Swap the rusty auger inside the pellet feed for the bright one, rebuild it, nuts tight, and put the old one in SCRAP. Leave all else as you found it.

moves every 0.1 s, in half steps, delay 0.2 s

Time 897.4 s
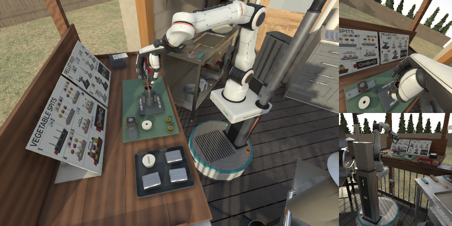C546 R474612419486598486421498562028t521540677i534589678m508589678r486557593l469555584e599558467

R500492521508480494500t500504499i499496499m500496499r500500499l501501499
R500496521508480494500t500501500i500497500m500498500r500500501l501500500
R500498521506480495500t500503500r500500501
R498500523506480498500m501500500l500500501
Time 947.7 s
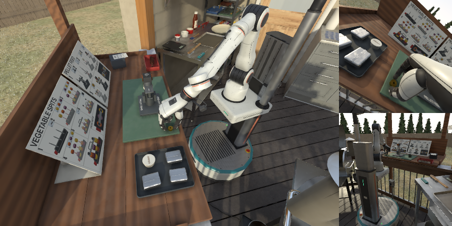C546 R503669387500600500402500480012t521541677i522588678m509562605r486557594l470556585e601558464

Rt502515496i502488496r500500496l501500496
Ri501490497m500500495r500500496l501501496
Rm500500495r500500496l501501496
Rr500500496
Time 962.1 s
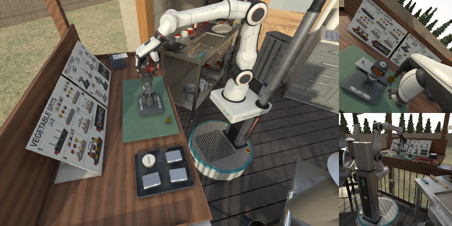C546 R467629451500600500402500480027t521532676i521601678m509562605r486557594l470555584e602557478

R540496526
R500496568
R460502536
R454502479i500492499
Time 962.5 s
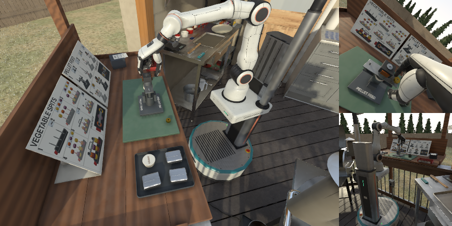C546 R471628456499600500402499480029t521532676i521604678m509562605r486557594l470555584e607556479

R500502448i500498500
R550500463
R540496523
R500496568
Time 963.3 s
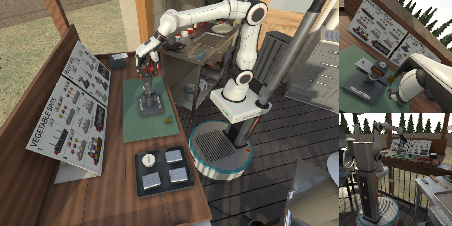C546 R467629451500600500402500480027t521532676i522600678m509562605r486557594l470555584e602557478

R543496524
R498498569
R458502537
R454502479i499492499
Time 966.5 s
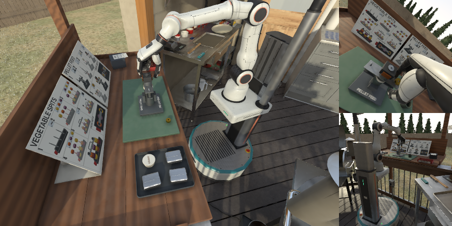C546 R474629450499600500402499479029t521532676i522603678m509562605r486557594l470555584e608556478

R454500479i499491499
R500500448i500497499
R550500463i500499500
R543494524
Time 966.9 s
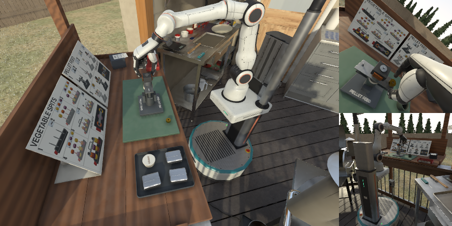C546 R468630450501600500402501479027t521532676i521600678m509562605r486557594l470555584e602557477

R500496568
R460502539
R454502479i499491499
R499500446
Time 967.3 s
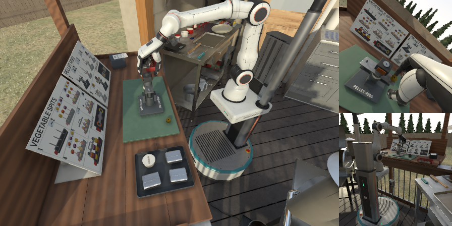C546 R470629456500600500402500479028t521532676i522602678m509562605r486557594l470555584e605556478

R550500463i500499500
R543496524
R501498570
R458502537i499496499
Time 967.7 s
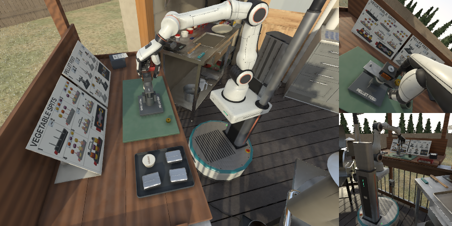C546 R474629450499600500402499479029t521532676i522604679m509562605r486557594l470555584e608556478

R452502480i499491498
R500500448
R551500465i500499500
R542494525i500500501
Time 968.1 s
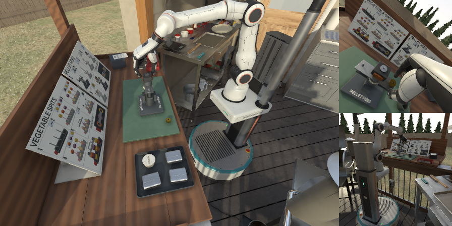C546 R469630450501600500402501479027t521532676i521599677m509562605r486557594l470555584e602557477

R500498568
R457502539
R452502480i499491498
R498500447
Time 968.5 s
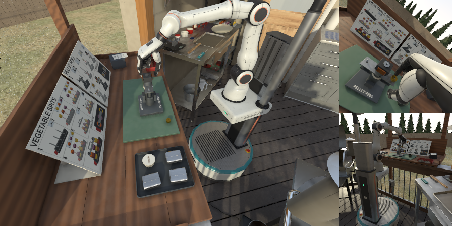C546 R469629455500600500402500479028t521532676i522601679m509562605r486557594l470555584e605556478

R550500463i500499500
R543494524i500501500
R501496570
R468504543
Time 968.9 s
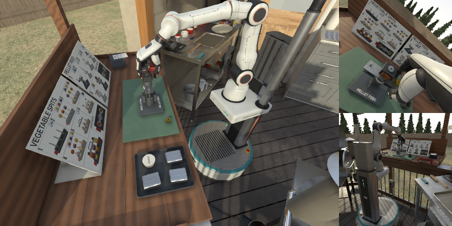C546 R474629450499600500402499479029t521532676i522603679m509562605r486557594l470555584e608556478

R462504492499500498500i498490499
R476500471500488500500i499496500
R491498486501474502500i500499500
R498498501501468502500
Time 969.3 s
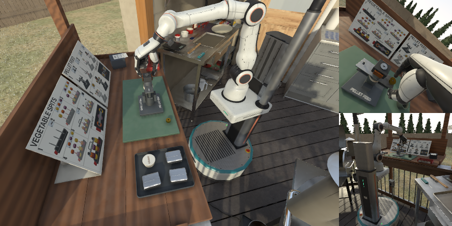C546 R468629452500600500404500472027t521532676i521600678m509562605r486557594l470555584e602557478

R500498503498470501500
R500500503497482500500
hold
hold
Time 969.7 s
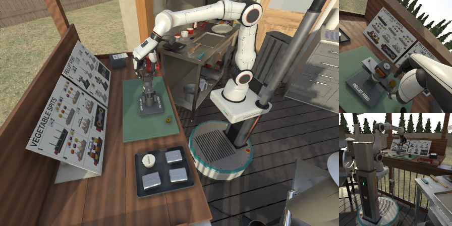C546 R468629452499600500410499456027t521532676i522600678m509562605r486557594l470555584e599557479

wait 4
R504500502
hold
hold
R501498502
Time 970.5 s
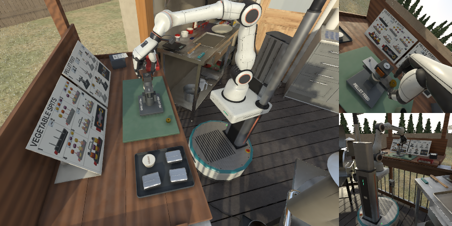C546 R468630452500600499410499456027t521532676i522600678m509562605r486557594l470555584e599557479

hold
Rt500502500i499498500
Rt500507500i500493500
Rt500511500i500489500
Rt500510500i501488500
Rt500510500i500493500
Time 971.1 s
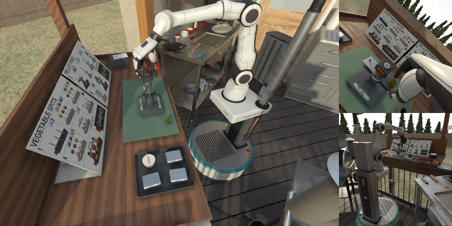C546 R468630453500600499410499456017t521539676i522594678m509562605r486557594l470555584e599557479

Rt500498500i500495500
Rt500504499i500495499
Rt501506498i501493498m500500497r500501497l500501498
R501500502500502500500t501511497i501491497m500499495r500500496l501501496
R501500502500508500500t501512497i501491497m500500495r500500496
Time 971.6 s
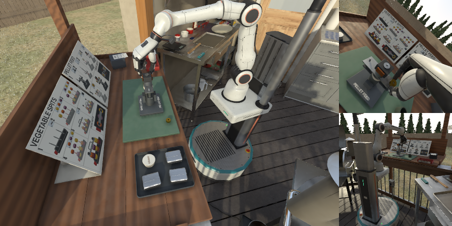C546 R468629453500600499410499456012t521541677i522587678m509562605r486557594l470555584e599557479

R503498500500516500500t501512497i502490497m500500495r500500496l500501496
R503498500500522500500t501513497i501489497m500500496r500501496
R503498500500524500500t502514497i502488497m500500496r500501496l500501497
R503498500501526502500t503515497m500500496r500501497l501501497
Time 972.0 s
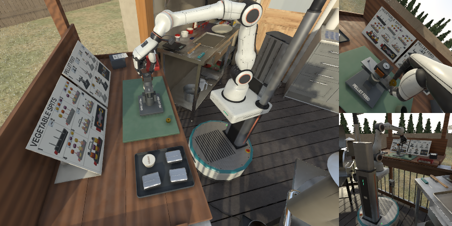C546 R468630453500600499407500464011t520542676i522586678m509562599r486557588l469557579e600557478

R503498500501526502500t504515496i502486496r500501497
R503498500500526500500t505516496m500500498r500502498
R501498502500524500500t505517496i502485495l500500499
R503498500503524500500t505518495i502484494m500501498r499501499
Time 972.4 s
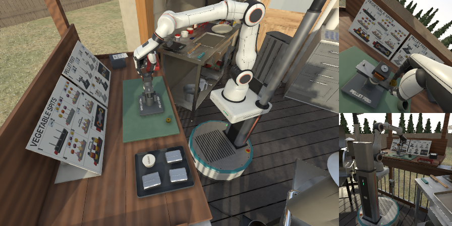C546 R468630453500600499401500485009t519543676i522586678m509562594r486559584l470558576e602557478

R503496500503526500500
R503496500502522499500t507520495i502482494m500500498r500501498l500500499
R503496500500516500500t509520494i503481494r500501498
R501498502500510500500t509521494i503480493m500500498r500501498l501501498
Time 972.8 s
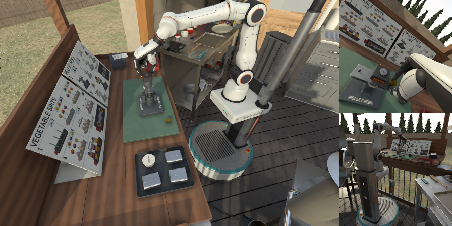C546 R468630453500600500400500501009t517544676i522585678m509564593r485560583l469558575e603557477

Rt510523493i503480493
R503498500
hold
Rm500501499r500501499l500500499
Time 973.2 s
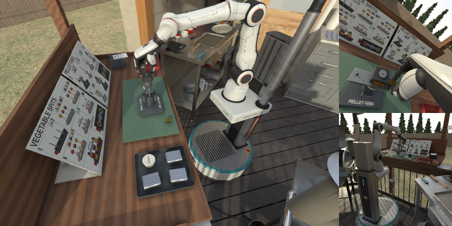C546 R468630453500600500400500507009t517544676i522585678m509563591r486561581l469559573e603557477

hold
R503496500
Rt511523493m500500499
hold
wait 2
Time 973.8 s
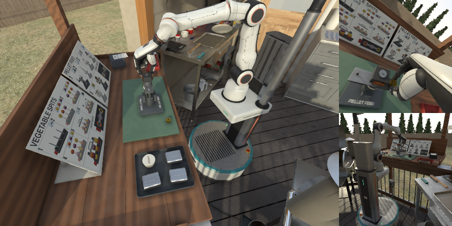C546 R468629453500600500400500507010t518544676i522585678m509564589r486561580l469559572e603557477

R503494500t505512497i501490497
Rt499500500i500499500
R503494500t500499500i500501500
R503488500t500499500i500501500
R504466502t501498500i500501500
R504440502t501497500i500502500
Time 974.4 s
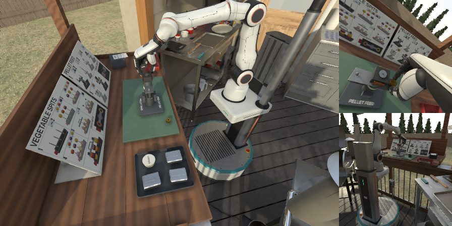C546 R468629452500600500400500507013t518542677i522588678m509564589r486561580l469559572e603557477

R507416499503498500500t501492500i499509500m500498506r500497504l501498504
R515408493506494501500t501488500i499514500m500499505r500496505l500498504
R542430478513486500500t502491500i500512500m499499510r500498509l501497505
R567466462521478500500i500507500m499500506r500499507l501499507
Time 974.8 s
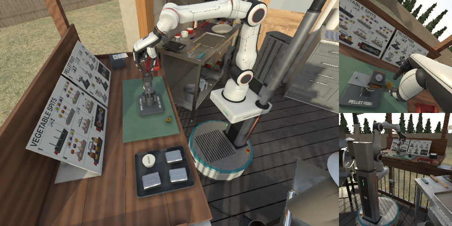C546 R469615452500600501400500506021t519536677i522594678m509563593r486559582l469558575e604556477

R580492446524474501500m500500508r500500506l501499505
R581502438524474501500m500499505l501500505
R573518428520478499500m500499505r500500503
R561532417516484497500
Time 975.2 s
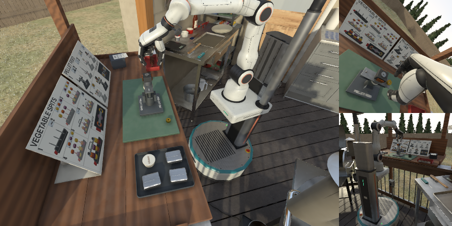C546 R484608442496598518401498488033t521529676i522604678m509562603r486557592l470555582e615555478

R543544412509490498500l500500501
R532552408
R523558413
R520564418
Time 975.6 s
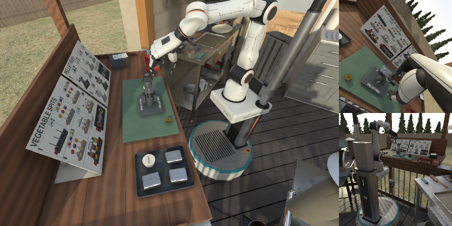C546 R494615426494596526402499480032t521529676i522604678m509561605r486557593l470555584e615555478

R517572426
R514582436
R511594451
R509600467
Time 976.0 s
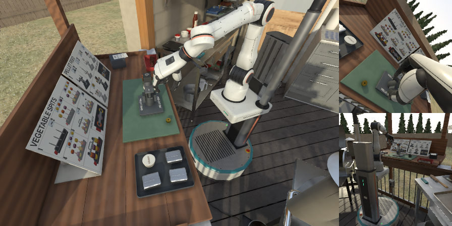C546 R498629408495596526402500480032t521529676i522604678m509561605r486557594l470555585e609556472

R504602483
R502600493
R503582500
R503558503
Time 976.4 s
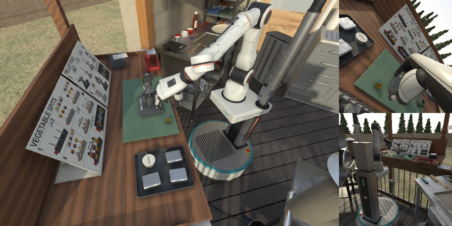C546 R499651402495596526402501480032t521529676i522604678m509561605r486557594l470555585e604557466

R501526504
hold
R500498503500500500500
hold
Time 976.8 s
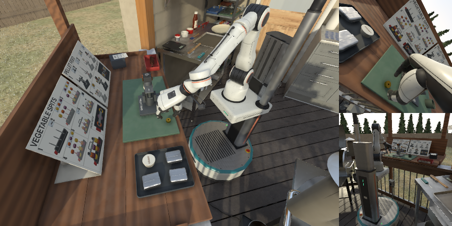C546 R499662401495597526402500479032t521529677i522604678m509561605r486557594l470555585e602558464

hold
hold
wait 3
R498498504
hold
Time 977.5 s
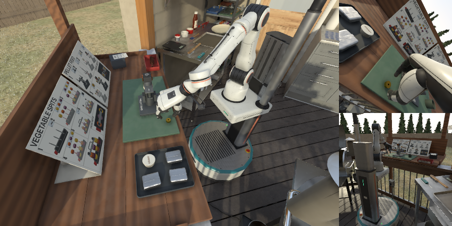C546 R499662402495596526402500480032t521529677i522604678m509561605r486557594l470555585e602558464

hold
hold
R505514503t501506500i500493499
R507530502t501511500i500487499
